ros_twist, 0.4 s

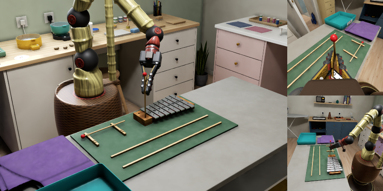R 533 15 167, 50 -57 -65, -75 -66 0, 5. Base. Camera 1610 -793 789, -72 54 -44, 60 80 -1

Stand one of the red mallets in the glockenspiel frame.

twist: {linear: {x: -0.002, y: 0.000, z: -0.020}, angular: {x: 0.00, y: 0.00, z: 0.00}}
gripper: {position: 0.000}
cmd_vel: {linear: {x: 0.000, y: 0.000}, angular: {z: 0.000}}
